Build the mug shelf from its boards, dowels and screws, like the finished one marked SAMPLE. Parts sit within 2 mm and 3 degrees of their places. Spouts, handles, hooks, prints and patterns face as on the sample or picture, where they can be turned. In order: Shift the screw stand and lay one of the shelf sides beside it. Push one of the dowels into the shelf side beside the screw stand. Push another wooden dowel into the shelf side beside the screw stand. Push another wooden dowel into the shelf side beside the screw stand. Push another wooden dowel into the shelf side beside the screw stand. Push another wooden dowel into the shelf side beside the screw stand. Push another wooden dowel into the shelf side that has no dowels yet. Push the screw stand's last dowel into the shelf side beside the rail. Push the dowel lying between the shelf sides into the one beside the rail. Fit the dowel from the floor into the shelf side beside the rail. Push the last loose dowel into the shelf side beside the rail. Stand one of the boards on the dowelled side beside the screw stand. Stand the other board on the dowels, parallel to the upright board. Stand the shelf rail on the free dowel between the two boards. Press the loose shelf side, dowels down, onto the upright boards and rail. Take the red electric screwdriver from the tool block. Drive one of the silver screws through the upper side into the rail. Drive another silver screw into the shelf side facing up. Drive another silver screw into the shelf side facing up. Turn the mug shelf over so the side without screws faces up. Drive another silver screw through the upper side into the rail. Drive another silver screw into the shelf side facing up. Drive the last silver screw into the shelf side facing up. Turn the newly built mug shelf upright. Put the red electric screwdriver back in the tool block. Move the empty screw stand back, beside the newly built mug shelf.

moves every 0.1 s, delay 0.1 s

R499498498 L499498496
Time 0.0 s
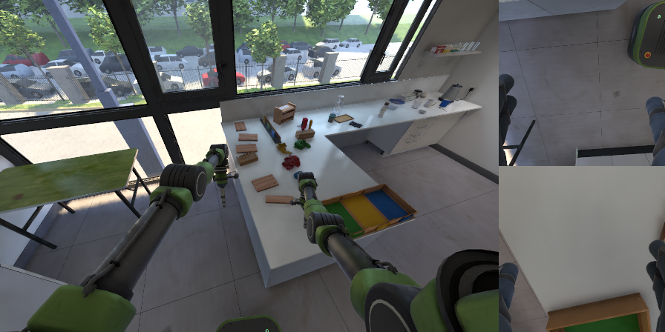C543 R577711378500600500490500600126t500425646i512574647m488574647e564626314 L468673389500600500510500400126t500575645i512426647m488426647e457582327 E494543

L498499496
L493501498502497501500
L484506501503492503500
L472511506506485505500
L460518510507479507500e480533491
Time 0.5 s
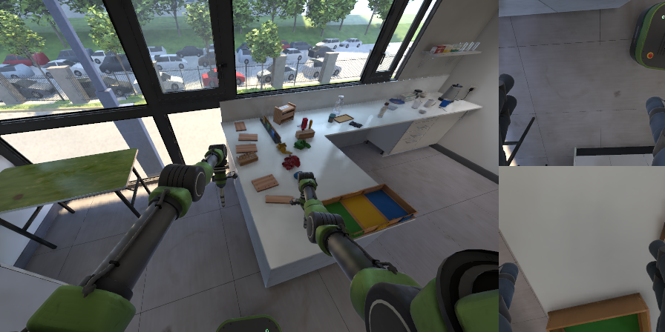C543 R577711378500600500490500600126t500425646i512574647m488574647e564626314 L466675390498600502515502401126t500575645i512426647m488426647e456583327 E494543

L448522512510472509500e474539491
L436526511511466511500e470548485
L426528508512459512500e466546481
L418530501513453512500e463549479
L412530494513447511500
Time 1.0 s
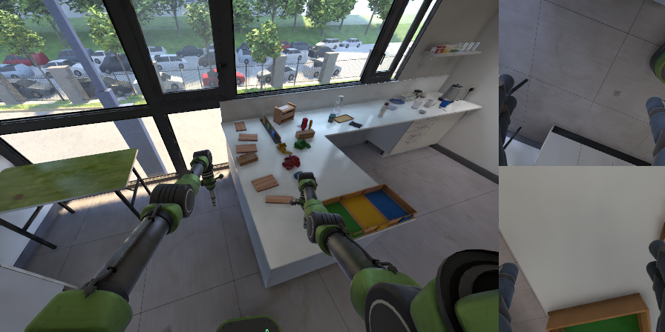C543 R577711378500600500490500600126t500425646i512574647m488574647e565626314 L442685396481598510555520419126t500575645i512426647m488426647e446598322 E494543

L408529484513442510500
L409528474513438508500
L413527464513436506500
L419525455512434503500
L428522448512434500500
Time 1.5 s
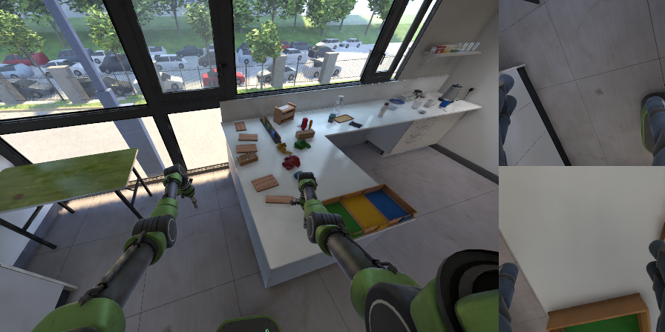C543 R577711378500600500490500600126t500425646i512574647m488574647e565626314 L405698388462593502592538492126t500575645i512426647m488426647e430620308 E494543

L438519444512434497500
L449515444513437494500
L459511446513440492500
L468507449513445490500
L476504454513450489500
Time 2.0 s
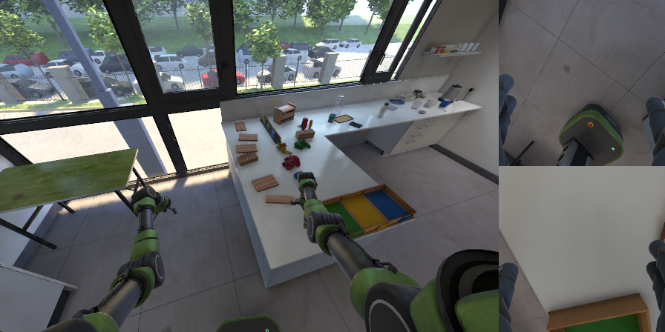C543 R577711379500600500490500600126t500425646i512574647m488574647e565626315 L381705366476596488562525574126t500575645i512426647m488426647e423638285 E494543

L482501460513456489500
L487498466512462490500
L491496473510469491500
L494495479508477493500
L497496486506484495500
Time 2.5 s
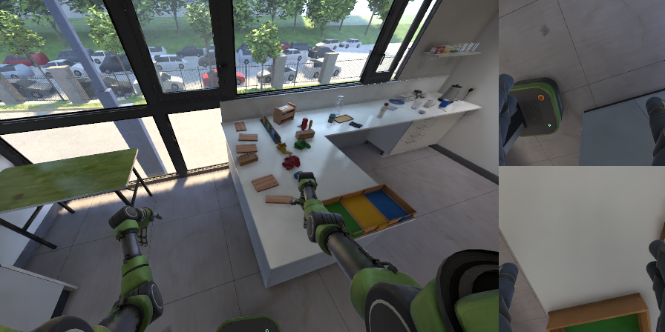C543 R577711379500600500490500600126t500425646i512574647m488574647e565626315 L375705352496600496512504599126t500575645i512426647m488426647e425647267 E494543

L499497492503491497500
hold
L500499498
hold
hold
hold
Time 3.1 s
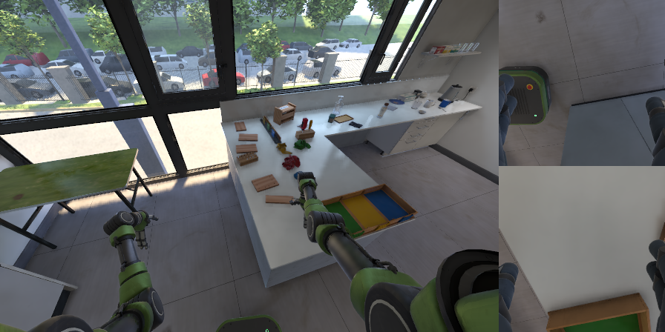C543 R577711379500600500490500600126t500425646i512574647m488574647e565626315 L374704349500600500501500600126t500575645i512426647m488426647e426649263 E494543

hold
L501499498
hold
L501499498
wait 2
R496501500500503499500t500507500i500493500m500493500
R490503501502507498500t500512500i500488500m500488500
R480506502508514495500t500511500i500489500m500489500
R472507500514520494500t500509502i500494501m500494501 L500499499
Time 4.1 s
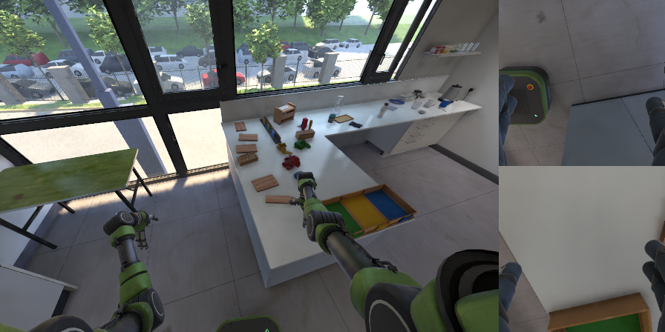C543 R576711379501600500493500600119t500431646i512567647m488567647e564625316 L374704349500600500501500600126t500575645i512426647m488426647e426649262 E494543

R464507496516526493500t500502500i500498500m500498500
R459505491513530494500t500513501i500490501m500490501
R456503485510533495500t500498498i500500499m500500499
R454502480508534497500t500508501i500494501m500494501
R453501472507535499500t500494499i500504499m500504499
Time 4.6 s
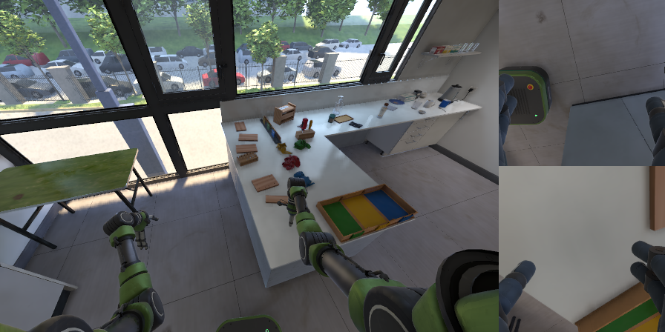C543 R562714379513598515528481594095t500444647i512557648m488557648e557638302 L374704349500600500501500600126t500575645i512426647m488426647e426649263 E494543

R452499466505535501500t500496499i500503499m500503499
R453496459502534503500
R454493454499533504500
R456491451497531505500
R458489449495529505500
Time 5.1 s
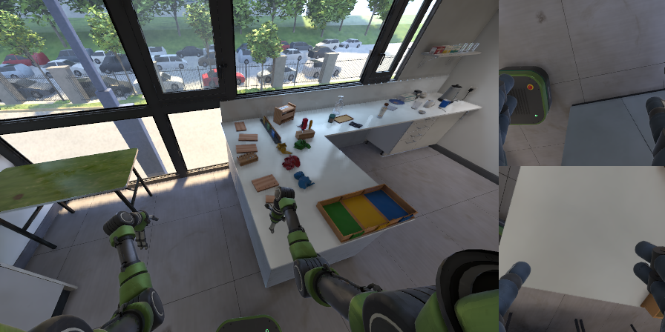C543 R543713365520597513569476569105t500438645i512560647m488560647e552648284 L374704349500600500501500600126t500575645i512426647m488426647e426649263 E494543

R461487448493526506500
R464486448492524506500
R467485450491522506500
R471486454491519506500
R478488463492515505500
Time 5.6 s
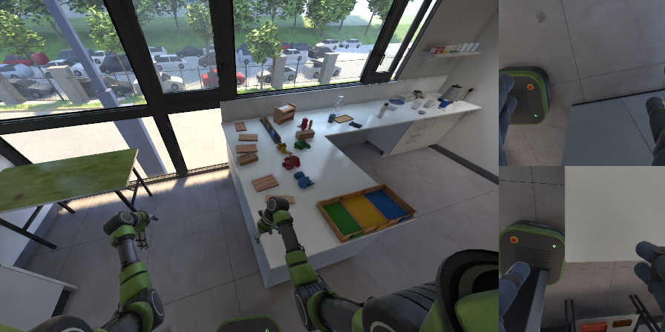C543 R526708344515599497591487540106t500438645i512561647m488561647e552653268 L374704350500600500501500600126t500575645i512426647m488426647e426649263 E494543

R485491473494510504500
R492494484
hold
R499499497499501501500
hold
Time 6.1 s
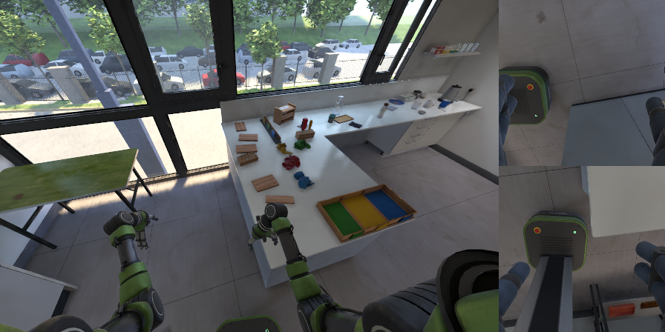C543 R519705333509599488596494527106t500438645i512561647m488561647e552654261 L374704350500600500501500600126t500575645i512426647m488426647e426649263 E494543

hold
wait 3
R502499499
hold
hold
hold
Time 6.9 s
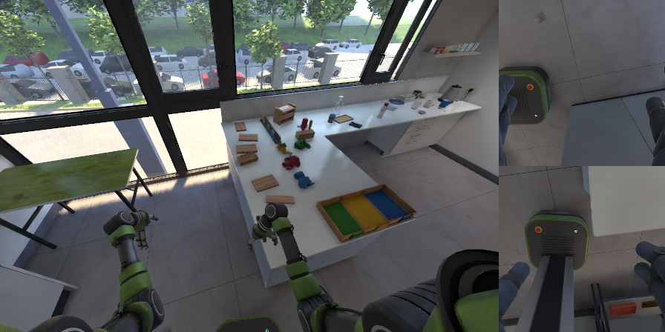C543 R519704333509599487596495526106t500438645i512561647m488561647e553654261 L374704350500600500501500600126t500575645i512426647m488426647e426649263 E494543

hold
B502502498
B505507495
B509513491
B513519488
B517524484
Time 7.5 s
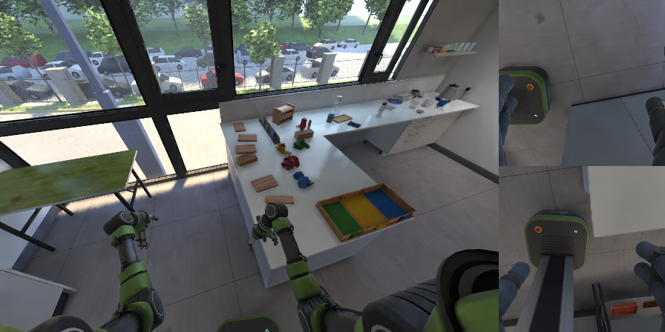C543 R518704333508599487596495526106t500438645i512561647m488561647e551654262 L373704350500600500501500600126t500575645i512426647m488426647e425649264 E494543

B520529480
B524534477
B528539474
B531543471
B534546467
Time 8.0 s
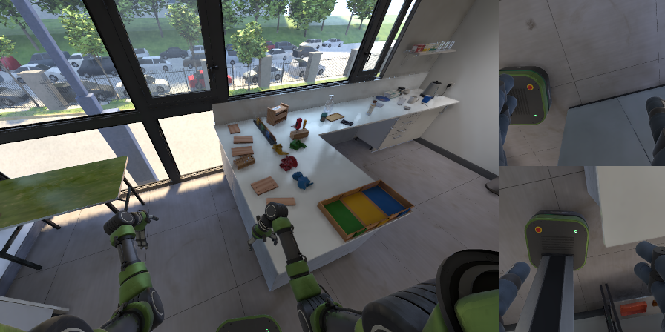C543 R519704333509599487596495526106t500438645i512561647m488561647e552654262 L374704350500600500501500600126t500575645i512426647m488426647e425649264 E494543

B536550465
B539553463
B541556461
B544558459
B545560458
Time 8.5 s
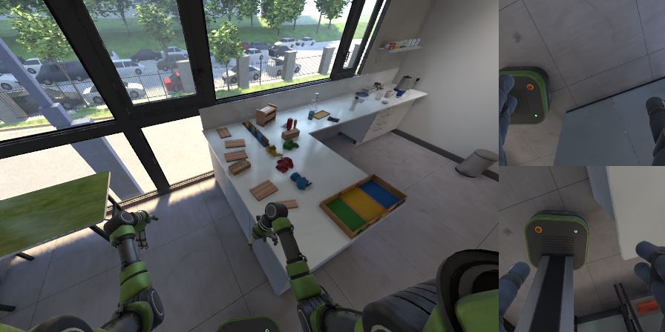C543 R519704333509599487596495526106t500438645i512561647m488561647e552654262 L374704350500600500501500600126t500575645i512426647m488426647e426649264 E494543

B545562457
B546562457
B546563456
B547562456
B546562457
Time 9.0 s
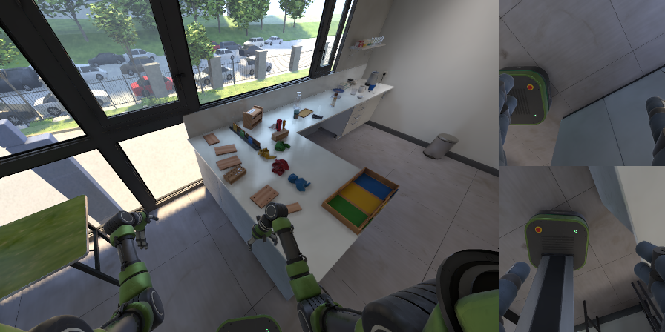C543 R519704333509599487596495526106t500438645i512561647m488561647e553654262 L374704350500600500501500600126t500575645i512426647m488426647e426649264 E494543

B545560458
B543559459
B542557460
B540554462
B538551464
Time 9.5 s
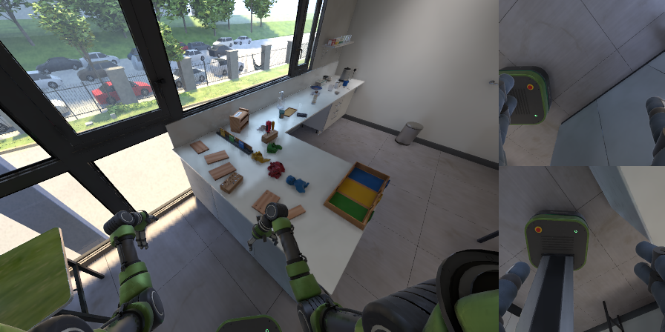C543 R519704333509599487596495526106t500438645i512561647m488561647e553654261 L374704350500600500501500600126t500575645i512426647m488426647e427649263 E494543

B535548467
B532544470
B528540472
B525535475
B522531479
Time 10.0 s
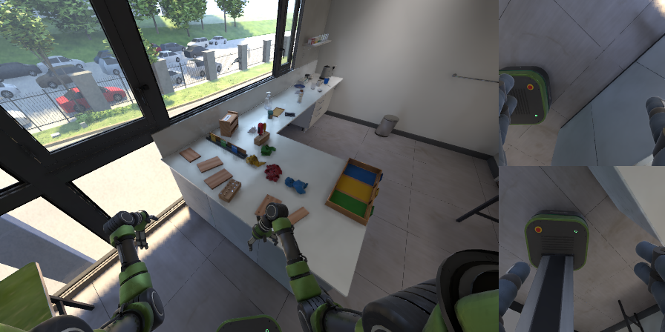C543 R519704333509599487596495526106t500438645i512561647m488561647e554654260 L375705349500600499501501600126t500575645i512426647m488426647e427649262 E494543

B518525483
B514520486
B510515490
B506509494
B503504497
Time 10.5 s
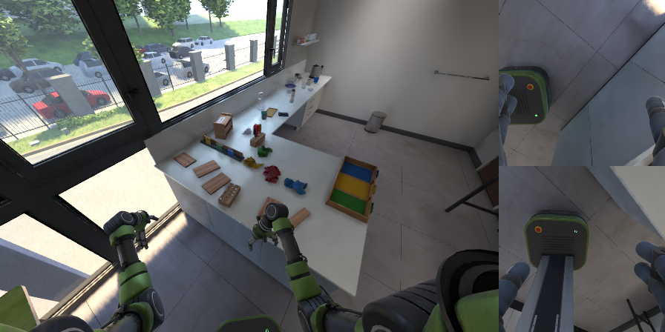C543 R519704332509599487596495526106t500438645i512561647m488561647e553654260 L375704349500600500501500600126t500575645i512426647m488426647e427649262 E494543

R502499498501500500500 B503504497
B505508494
B509514490
B514520486
B519526482
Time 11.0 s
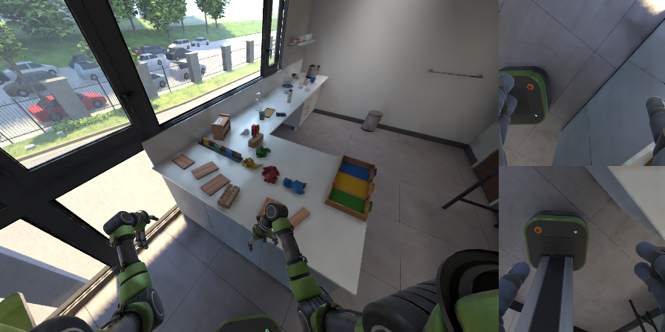C543 R518704333509599488596495526106t500438645i512561647m488561647e551654262 L373704350500600500501500600126t500575645i512426647m488426647e424649264 E494543

B522531478
B525536475
B528540472
B532544468
B535548465
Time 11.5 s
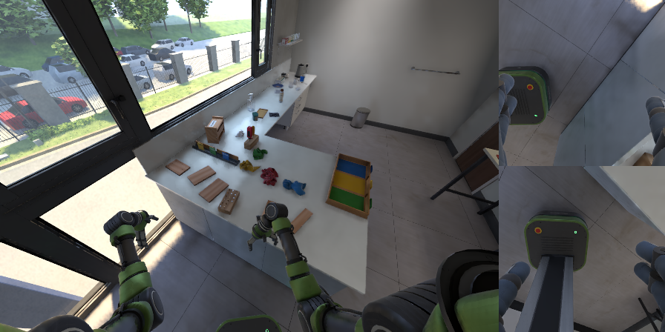C543 R519704333509599488596495526106t500438645i512561647m488561647e552654261 L374704350500600500501500600126t500575645i512426647m488426647e426649263 E494543

B538552462
B540555461
B542557459
B543559457
B545561455
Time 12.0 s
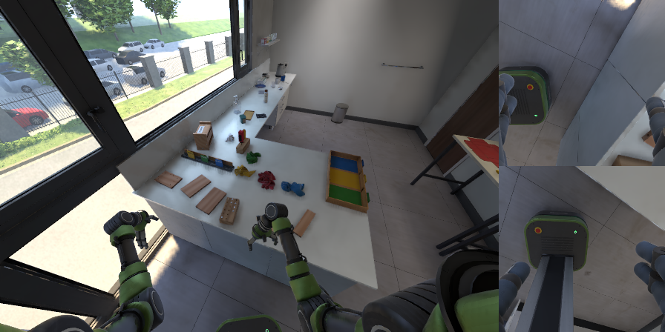C543 R519704333509599488596495526106t500438645i512561647m488561647e552654261 L374704350500600500501500600126t500575645i512426647m488426647e426649264 E494543

B546562455
B546562455
B546562455
B546562455
B545561456
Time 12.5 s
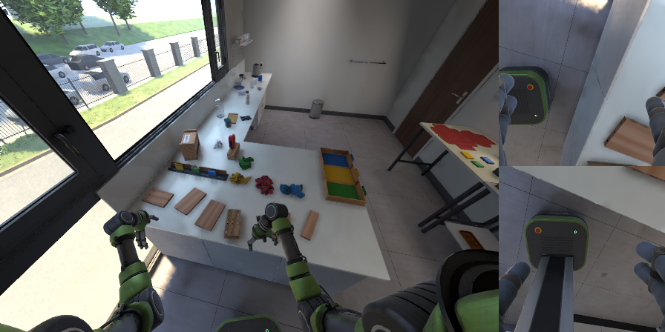C543 R519704333509599488596495526106t500438645i512561647m488561647e553654261 L374704350500600500501500600126t500575645i512426647m488426647e426649263 E494543

B543559457
B542557458
B540555460
B538552462
B535549465
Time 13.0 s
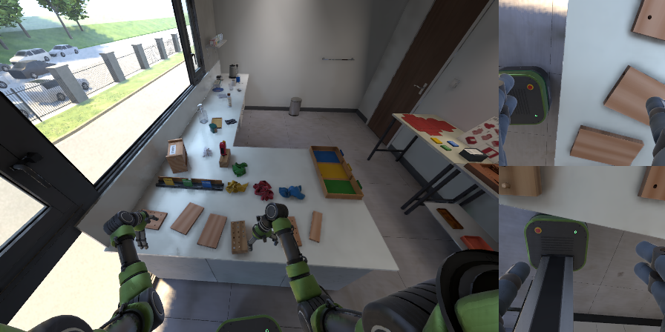C543 R519704333509599488596495526106t500438645i512561647m488561647e553654261 L375704350500600500501500600126t500575645i512426647m488426647e427649263 E494543

B533545467
B529541471
B526536474
B522531478
B518526481
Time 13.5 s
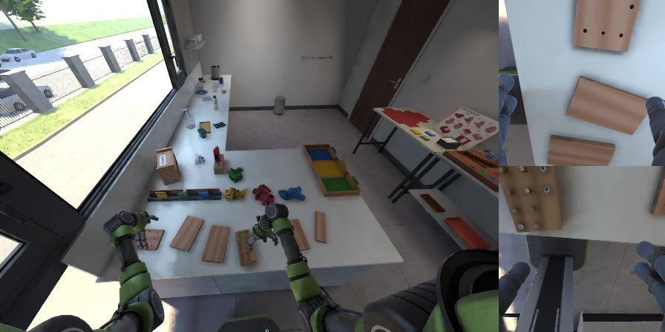C543 R520704333509599488596494526106t500438645i512561647m488561647e554654260 L375705349500600499501501600126t500575645i512426647m488426647e427649262 E494543

B514521485
B510515489
B507509494
hold
hold
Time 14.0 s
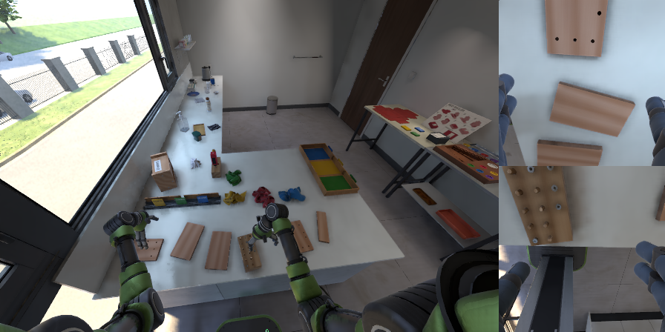C543 R520704332509599488596494526106t500438645i512561647m488561647e554654260 L375705349500600500501500600126t500575645i512426647m488426647e427649262 E494543

hold
hold
hold
hold
R500501500 L500501500
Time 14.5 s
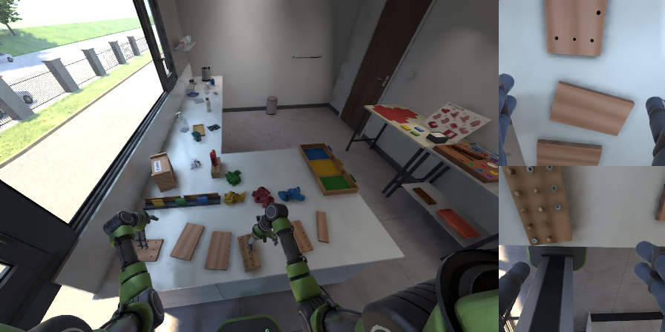C543 R519704333509599488596495526106t500438645i512561647m488561647e552654261 L374704350500600500501500600126t500575645i512426647m488426647e426649263 E494543

R501505499e500506501 L501505499e500505501
R501514499e500514501 L501513499e500514501
R501523498e500522501 L502522498e500522501
R501530499e500526501 L501529499e500526501
R501531499e500527501 L501531499e500527501
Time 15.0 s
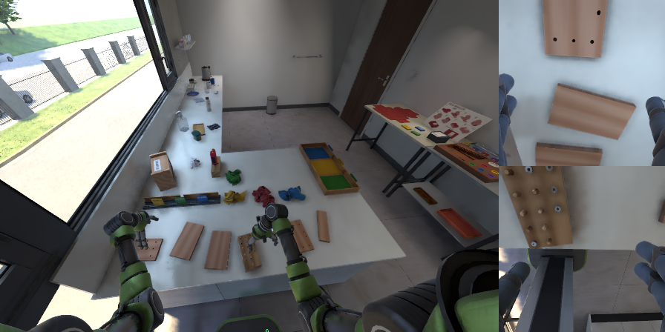C543 R519705333509599488596495526106t500438645i512561647m488561647e553654261 L374705350500600500501500600126t500575645i512426647m488426647e426649263 E494543

R501529499e500527501 L500529499e499527501
R501522499e500527501 L500521499e500527501
Re500519502 L501511499e500519501
hold
hold
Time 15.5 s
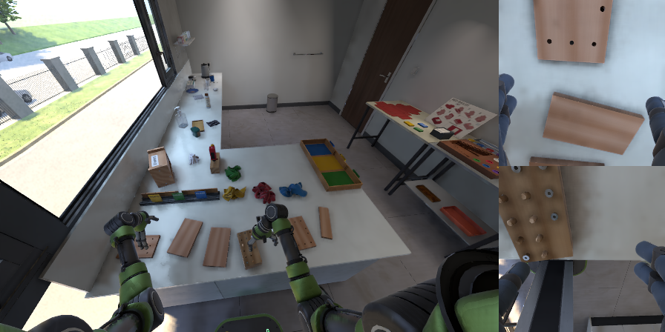C543 R519705333509599487596495526106t500438645i512561647m488561647e553654260 L374705349500600500501500600126t500575645i512426647m488426647e426649263 E494543

hold
hold
R500501500 L499500499
R496502501501500501500 L494503498
R491505503502500502500 L486507496
R482510506504499503500 L473514493500499500500
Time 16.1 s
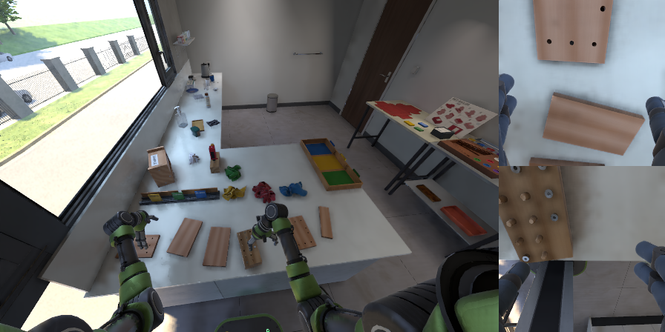C543 R519705333509599488596495526106t500438645i512561647m488561647e552654261 L374704350500600500501500600126t500575645i512426647m488426647e426649263 E494543

R474515508505499504500 L461519491
R467520511507499505500 L451524489501498500500
R463523513508499506500 L447528488
R468528511507499505500 L451531489501498501500
R476530508505499504500 L461533491
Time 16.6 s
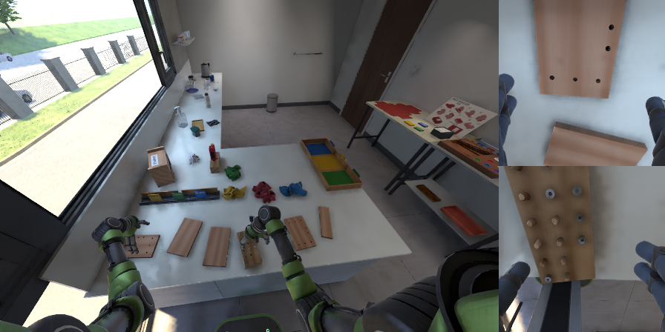C543 R508711337504600495596498527106t500438645i512561647m488561647e551654263 L358713346501600500499500600126t500575645i512426647m488426647e417645267 E494543

R487528504 L476531494500499501500
R496522501502500502500 L489526496
R500513499 L498516498
hold
R501501499
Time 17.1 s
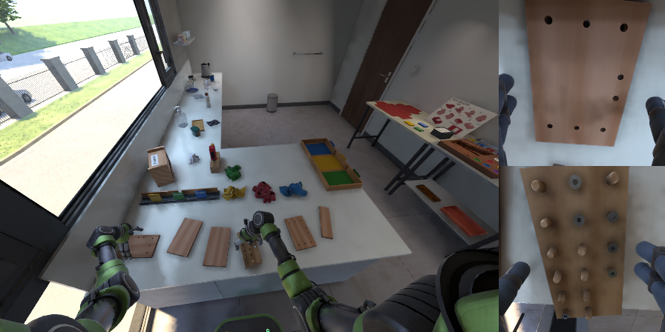C543 R502722340500600499596500528106t500438645i512561647m488561647e550653265 L347725344500600500498500600126t500575645i512426647m488426647e408640271 E494543

R501500499
hold
hold
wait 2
L502498500
hold
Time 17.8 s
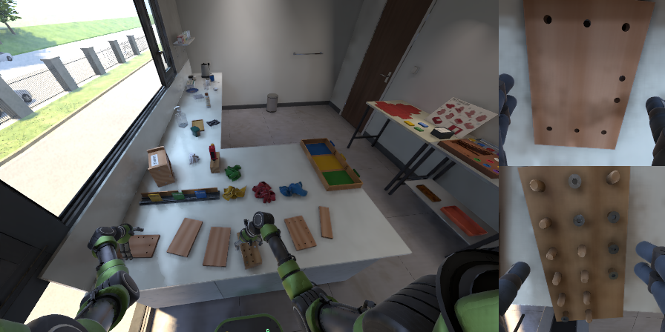C543 R501722340500600500596500528106t500438645i512561647m488561647e550653265 L347726344500600500498500600126t500575645i512426647m488426647e408639272 E494543

hold
hold
R502505499 L502504499
R502510498 L502509498
R502514498 L502513498
R501515499 L502514499
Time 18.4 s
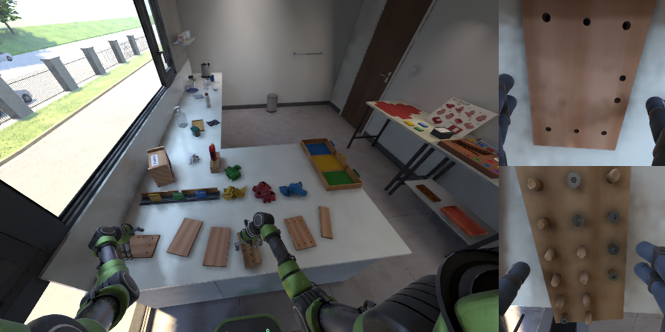C543 R502723340500600500596500528106t500438645i512561647m488561647e550653265 L348727344500600500498500600126t500575645i512426647m488426647e408639272 E494543

R501515499 L501514499
R501514499 L502513499
R501509499 L501509499
hold
R501501500
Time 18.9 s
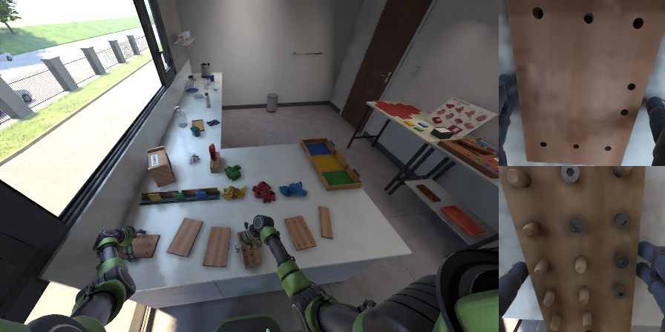C543 R502730339500600500596500528106t500438645i512561647m488561647e549653266 L348733344500600500498500600126t500575645i512426647m488426647e405636275 E494543

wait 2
R501499499
Rt500505500i500495500m500495500 Lt500495500i500505500m500505500
hold
Rt500505500i500495500m500495500 Lt500495500i500505500m500505500
Rt500505500i500495500m500495500 Lt500496500i500504500m500504500
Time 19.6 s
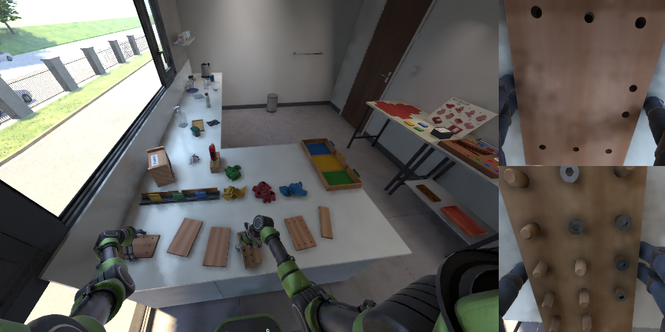C543 R502730339500600500596500528099t500441645i512558646m488558646e549653266 L348734344500600500498500600124t500571646i512430647m488430647e404636275 E494543

Rt500505500i500495500m500495500 Lt500495500i500505500m500505500
Rt500505500i500495500m500495500 Li500505500
Rt500505500i500495500m500495500 Lt500492502i500505501m500505501
Rt500505500i500499500m500499500 Lt500475504i500518504m500518504
Rt500507501i500494501m500494501 Lt500458502i500531504m500532504
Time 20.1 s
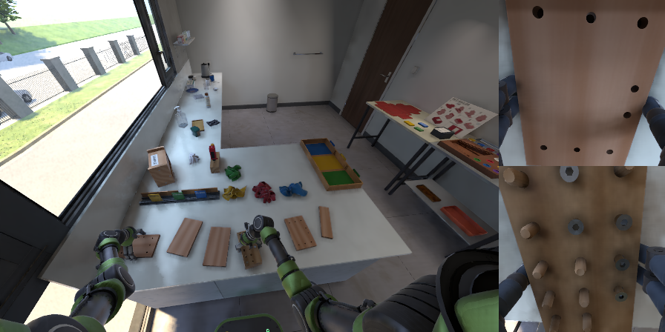C543 R502730339500600500596500528088t500447645i512552646m488552646e549653266 L348734344500600500498500600117t500568645i512434646m488434646e404636275 E494543

Rt500524499i500481500m500481500 Lt500454500i500536503m500536503
Rt500539493i500469497m500469497 Lt500454499i500538502m500538502
Rt500543490i500465496m500465496
Rt500543489i500464495m500464495
hold
Rt500542490
